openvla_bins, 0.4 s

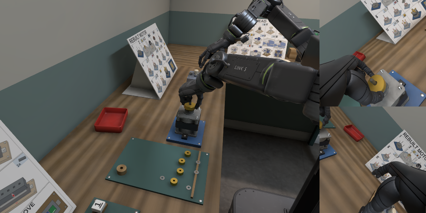R 224 -172 901, -2 86 51, -99 -7 8, 81, tips 13 -11 103, 20 88 105, 6 90 105, -8 34 56, -18 33 50. L 103 -7 726, 7 75 66, 87 29 -41, 21, tips 13 -17 104, 12 -63 105, 6 -38 53, -9 -36 47, -18 -35 43. Base. Camera 482, 2 -86 -51

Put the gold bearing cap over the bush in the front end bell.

128 128 128 128 128 128 255 128 128 128 128 128 128 128 128 128 128 128 128 128 128 128 129 132 130 134 123 136 18 128 128 128 128 128 128 128 128 128 128 128 128 128 128 128 128 128 128
